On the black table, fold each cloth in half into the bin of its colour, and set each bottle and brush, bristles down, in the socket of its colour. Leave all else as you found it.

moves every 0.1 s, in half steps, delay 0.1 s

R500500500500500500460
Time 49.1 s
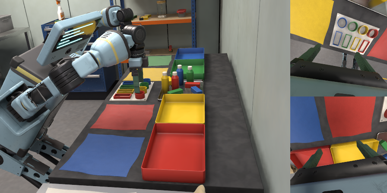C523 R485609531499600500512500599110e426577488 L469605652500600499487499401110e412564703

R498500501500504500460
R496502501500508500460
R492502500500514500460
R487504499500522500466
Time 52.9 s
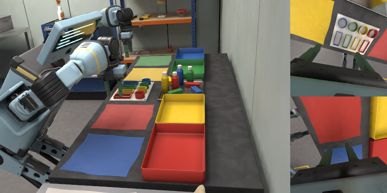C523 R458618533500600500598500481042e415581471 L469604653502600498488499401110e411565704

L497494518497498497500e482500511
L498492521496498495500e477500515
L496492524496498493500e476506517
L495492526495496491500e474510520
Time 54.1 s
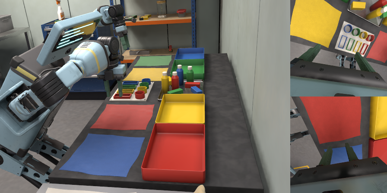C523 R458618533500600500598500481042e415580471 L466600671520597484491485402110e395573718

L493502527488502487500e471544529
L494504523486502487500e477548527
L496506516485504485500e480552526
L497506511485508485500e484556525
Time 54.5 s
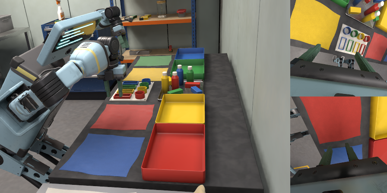C523 R458618533500600500598500481042e415581471 L464600677530592473487476404110e389583724

L499506504485510483500e488556522
L503508497485510483500
L505508488485512483500e507564517
L507506481487516483500e512558511
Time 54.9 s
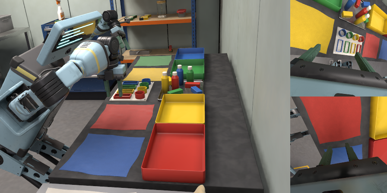C523 R458618533500600500598500481042e415581471 L465602677539582458475466409110e387600730

L507498475488518480500e519554507
L510492470488516479500e526556505
L514482467487514477500e534550501
L515472467489514474500e536546496
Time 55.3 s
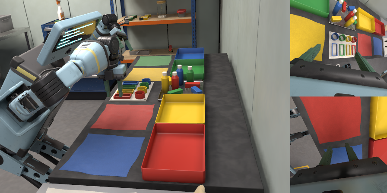C523 R458618533500600500598500481042e415581471 L466601672545572447460463416110e391609731

Re501498502 L517460466490514472500e544538494
L514450463490512472500e549532490
L513442457490512472500e558522484
L505438453490516474500e557514482
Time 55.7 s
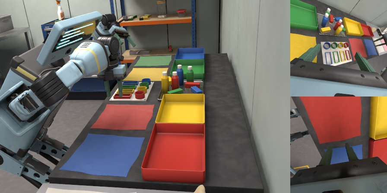C523 R458618533500600500598500481042e415580471 L470590663553556436443468424110e403619729

L490432449489520474500e558506477
L471428442490530478500e563500474
L450432427494550479500e570494468
L438446414500570479500e581488456
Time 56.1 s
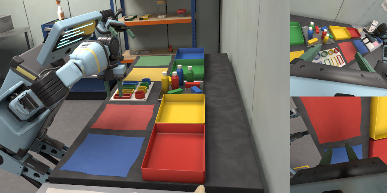C523 R458618533500600500598500481042e415580471 L465577652547543423425474439110e413620725

L441468409507578479500e588484444
L461492407514572484500e588480436
L492516407518554491500e578474432
L515534406522536498500e565472436
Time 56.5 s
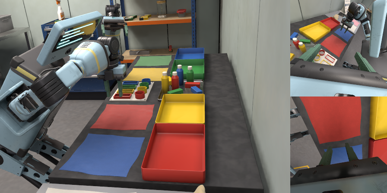C523 R458618533500600500598500481042e415580471 L455571632508546411402488485110e432616713

L525546412527524501500e553470439
L526552416530518502500e547468439
L523552419531516500500e541466439
L517554422530514498500e536466438
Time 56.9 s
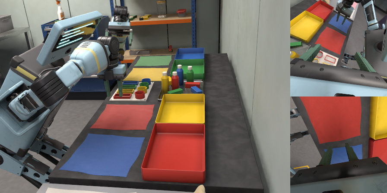C523 R458618533500600500598500481042e415580471 L460581613492563423401489502110e444609699

Re500502500 L513554430532512497500e531468439
L511554437532512497500e527468440
L508554442532512495500e519466443
L506552448531510493500e516468446
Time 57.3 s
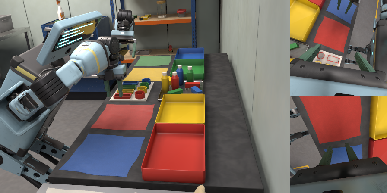C523 R458618533500600500598500481042e415580471 L463595596486582444401490510110e453600682

L506550457531508491500e513468444
L504544462529508492500e508464448
L506544469529508492500e505466451
L506540476526506490500e503470453
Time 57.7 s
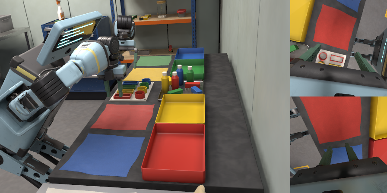C523 R458618533500600500598500481042e415580471 L465605587488593466401493515110e455593670

L507536479524504491500e501476460
L506532484524504491500e499476461
L507528488523504492500e498476463
L507524490519504493500e498480465
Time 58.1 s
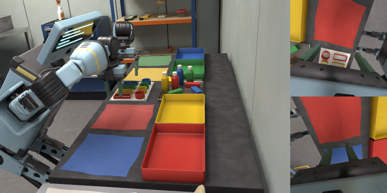C523 R458618533500600500598500481042e415580471 L466613583494599484402497517110e455587662

L506520492517504493500e497484474
L505518496515502494500e497486476
L505514496513502494500e496488480
L506510498511500495500e496490487
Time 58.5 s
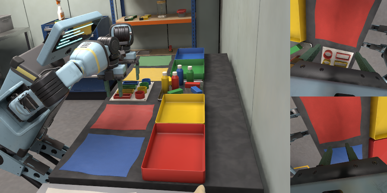C523 R458618533500600500598500481042e415580471 L467617582498600494402499519110e454585657

L504508499508500498500e499494488
L502506499506500498500
hold
hold
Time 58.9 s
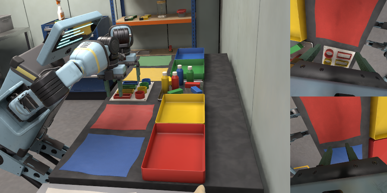C523 R458618533500600500598500481042e415580471 L468618582500600500402500519110e454583654

R499512498 L499512498500500500460
R499528496 L499526498500500500460
R498544494 L499544498500500500460
R498554492 L499554498500500500460
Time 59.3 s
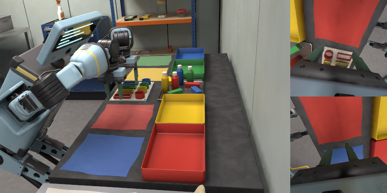C523 R458624532500600500598500481042e415583470 L468624581500600500402500519074e455586655

R498558494 L499558498500502500467e508524508
R498558494 L499558498e507520509
R499558496 L499558498
R499560498 L499560498
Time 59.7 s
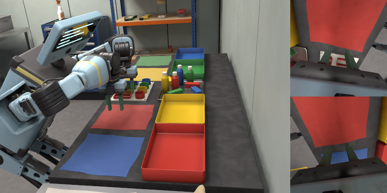C523 R458635531500600500598500481042e415587467 L468635581500600500402500519041e456590656

R502560499 L500560500
R502556499 L500556500
R500546500e500514494 L500544500
R500534500 L498532501
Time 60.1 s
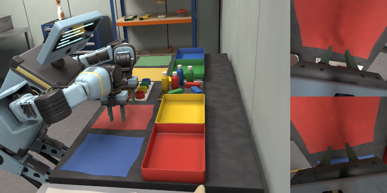C523 R458648531500600500598500481042e417594466 L468647581500600501402500519041e458597656

R500516500 L500518500
hold
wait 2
R500502500 L500502500
R500506500 L500506500
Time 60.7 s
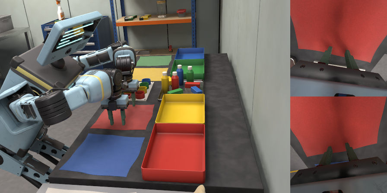C523 R458651531500600500598500481042e417595465 L468651581500600501402500519041e459599657

R500510500 L500510500
R500510500 L500510500
hold
hold
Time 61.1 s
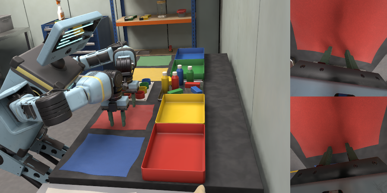C523 R458653531500600500598500481042e417596465 L468652581500600500402500519041e459600657

hold
R502504499
R502508499
hold
R500502500
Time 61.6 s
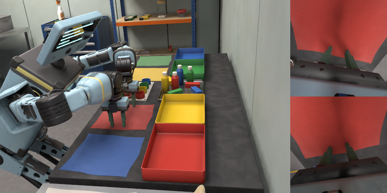C523 R458653531500600500598500481042e417596465 L468652581500600500402500519041e459600657

hold
hold
R500506500
R500510500
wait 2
R500506500500500500497 L500506500500500500497
hold
R500504500499500498497
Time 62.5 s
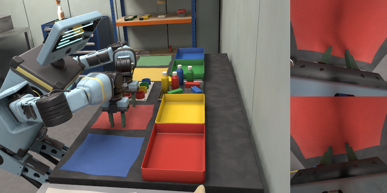C523 R457654531499600500598501481039e417596465 L468652581500600500402500519039e459600657

L501506502500500500497
R502504499500500500497
L502506501500500500497
R504504499499500498497
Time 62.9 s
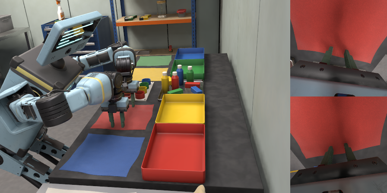C523 R457654531499600500598501481035e417596465 L468652581500600500402500519035e459600657

L502506499500500500497
R502504499502500499497
L502506501500500500497
R504504499499500498497
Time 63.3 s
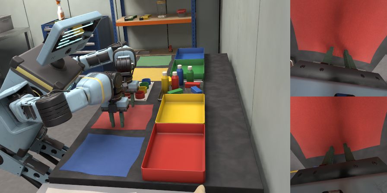C523 R457654531499600501598501481031e417596465 L468652581500600500402500519031e459600657

L502506499500500500497
R502504499500500500497
L500506500500500500497
R504504499500500500497 Le499494502
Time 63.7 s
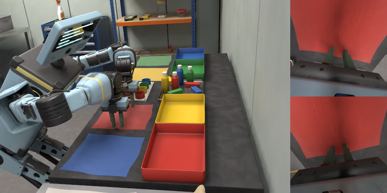C523 R457654531499600500598501481026e417596465 L468652581500600500402500519027e459600657

L501506502500500500497
R502504499499500498497
L500506500500500500497
R502504499500500500497
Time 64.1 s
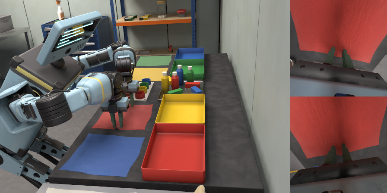C523 R457654531500600500598500481021e417596465 L468652581500600500402500519022e459599657

L501506502500500500497
R502504499500500500491 L501506502501500502490
R502504499499500498491 L501506502502500501490
R501504498499502498494 L500506500502500499493
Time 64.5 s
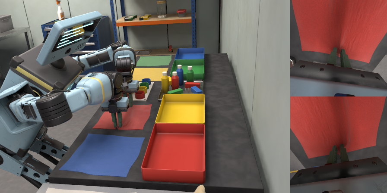C523 R457654531499600500598501481011e417596465 L468652581500600499402500519012e459599657

R501504498500502500494 L501506502502500499494
L501506502
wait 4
R502500499 L501500502
R502492499 L501494502
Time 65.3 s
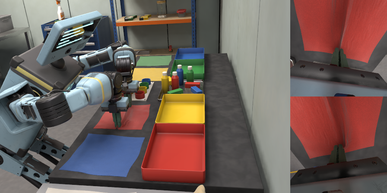C523 R457653531500600500598500481003e417596465 L468652581500600500402500519003e459599657

R499482498 L501482502
R499474498 L501472502
R499468498 L500466500
R500464500 L500464500
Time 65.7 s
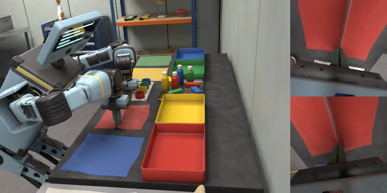C523 R458650531500600500598500481003e417595465 L468649581500600500402500519003e459598657

R500462500 L501464502
R500462500e495480504 L501462502
R499462498e492478502 L500460500
R499462498e495482504 L500464500
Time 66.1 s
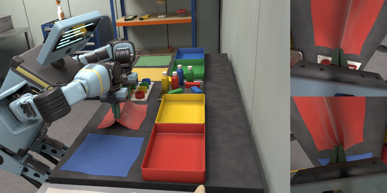C523 R458642531500600500598500481003e416591466 L468640581500600500402500519003e458594656

R500462500e495482504 L500464500
R500462500 L501462502
R500462500 L501462502
R499462498 L500462500e491478498
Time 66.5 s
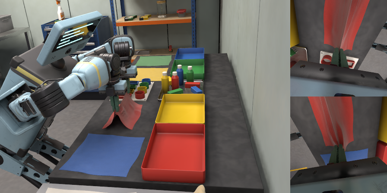C523 R458632531500600500598500481003e415587467 L468631581500600500402500519003e456589655

R499462498 L502462499e491476496
R499464498 L501462502
R500466500 L501466502
R500472500 L500472500
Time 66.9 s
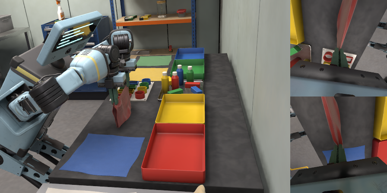C523 R458624531500600500598500481003e414583469 L468622581500600500402500519003e454585654

R500480500 L500480500
R499486498 L501486502
R499492498
L500498500
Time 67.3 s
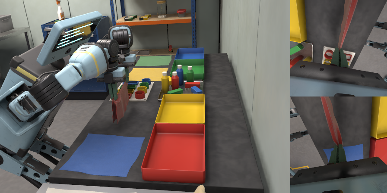C523 R458620531500600500598500481003e414582469 L468618581500600500402500519003e454584654

hold
hold
hold
hold
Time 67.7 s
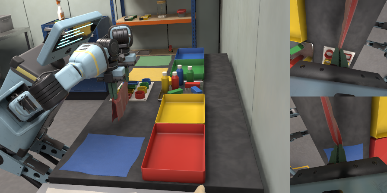C523 R458620531500600500598500481003e414582469 L468618581500600500402500519003e454583654

hold
hold
hold
hold
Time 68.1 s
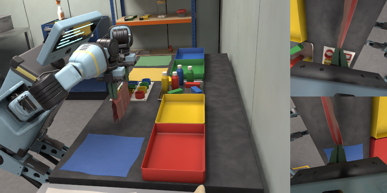C523 R458620531500600500598500481003e414582469 L468618581500600500402500519003e454583654

hold
hold
hold
hold
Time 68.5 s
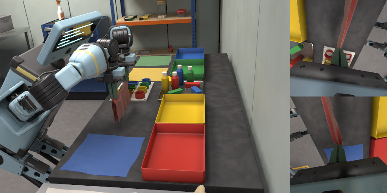C523 R458620531500600500598500481003e414582469 L468618581500600500402500519003e454583654

B500498500
B501495500
B501491500
B502487500
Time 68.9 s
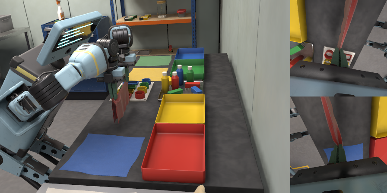C523 R458620530500600500598500481003e414582469 L468618580500600500402500519003e454584653

B502483500
B503479500
R499500498 B503476499
B503474499
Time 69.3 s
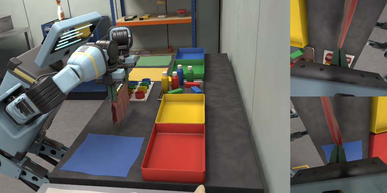C523 R458620523500600500598500481003e414582461 L468618573500600500402500519003e454584645

B504471500
B504469500
B505466500
B505465500
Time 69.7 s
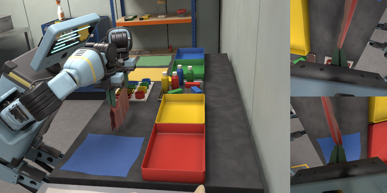C523 R458620510500600500598500481003e414582449 L468618560500600500402500519003e454583633

B505463500
B505463499
B505462499
B505462499
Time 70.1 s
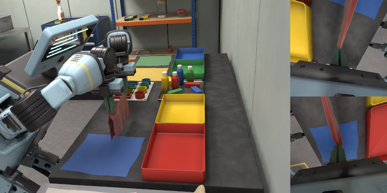C523 R458620491500600500598500480003e414582428 L468618541500600500402500520003e454584612

B505463500
B505463500
B504464500
B504466499
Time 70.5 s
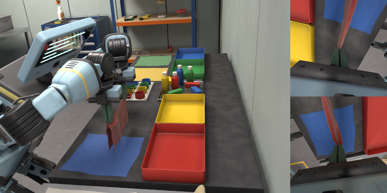C523 R458620477500600500598500480003e414582415 L468618527500600500402500520003e455584599

B504468499
B504470500
B504473500
B504476500
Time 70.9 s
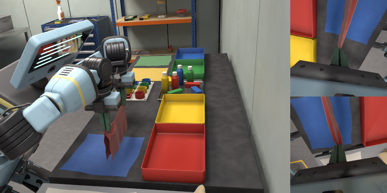C523 R458620462500600500598500480003e414582401 L468618512500600500402500520003e455583585

B503479500
B502483500
B502486500
B501490500
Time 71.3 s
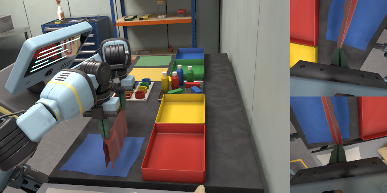C523 R458620452500600500598500480003e414582391 L468618502500600500402500520003e455583575

B501494500
hold
hold
hold
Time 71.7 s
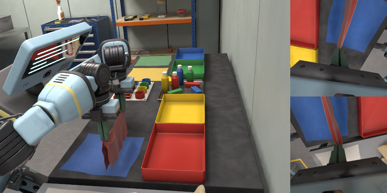C523 R458620449500600500598500480003e414582388 L468618499500600500402500520003e455583572

hold
hold
R500500500 L500500500
hold
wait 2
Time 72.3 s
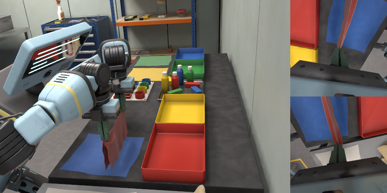C523 R458620450500600500598500480003e414582388 L468618499500600500402500520003e455583572

hold
hold
hold
R508496500499500498500 L509496502499500498500
R517490501499500496500 L518490503499500496500
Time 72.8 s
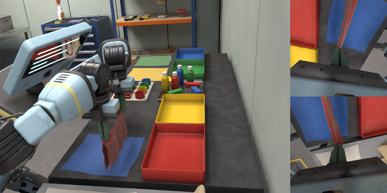C523 R459619450500600500598500480003e415582389 L469618499501600500402501520003e455583572

R528482504498500492500 L528482504498500494500
R538478504497500490500 L537478506499500490500
R547476503497498488500 L545476506499500488500
R553474504499498488500 L551476504499498488500
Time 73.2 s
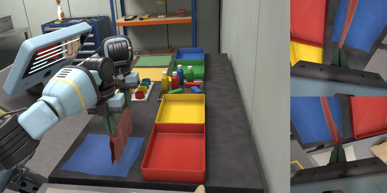C523 R467615450507600499598493481003e417580392 L477613500507600498402508520003e454582572

R556478501498500486500 L555478503498498486500
R558484498496500487500 L556484501498500486500e496492493
R557492496496500487500 L555492497498500486500e497494490
R558496492496500487500 L557498494498500486500e501500487
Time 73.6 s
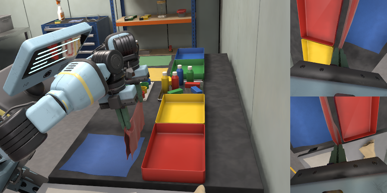C523 R478611451515599497597484481003e420579396 L487610500516599497403516519003e454581570

R559500489498500486500 L560500491498500486500e501502483
R561502489498500486500 L561502489498500486500e502504479
R563502486496500487500 L561502489499500488500e502506477
R563502486496500487500 L561504489497500488500e503506474
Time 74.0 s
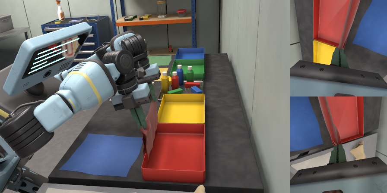C523 R493611448526596495595473482003e424580401 L502610498526596495405527518003e454582565

R561502487496500487500 L561504489496500487500
R560502485496500487500 L561504487498500486500
R560504485498500486500 L561504487498500486500
R558506486498500486500 L559506487498500486500
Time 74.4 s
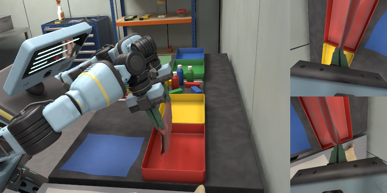C523 R504611446534594494592465482003e426581403 L514610496534594493408535518003e454583561

R555506489496500487500e511504516 L555508489498500486500
R551510490497500488500e511504516 L552510492499500488500
R549520490497500488500 L549520490497500490500
R547530489497500490500 L547530489497500490500
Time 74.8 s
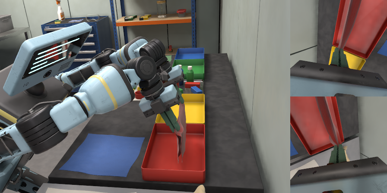C523 R516613443543590492589457483003e429583407 L526612493543590492412543517003e455586554

R543534490498500492500 L542536492499500490500
R535534492500500492500 L534534495500500492500
R526528495 L524528495498500494500
R515520496499502496500 L515518496499500496500
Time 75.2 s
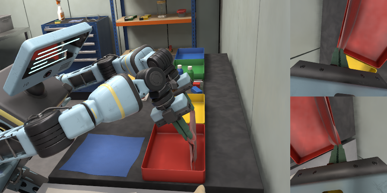C523 R525621442548587491586451484003e433588409 L534620491548587491414549517003e456592550

R508510498 L510510499
R501502498499500498500
hold
hold
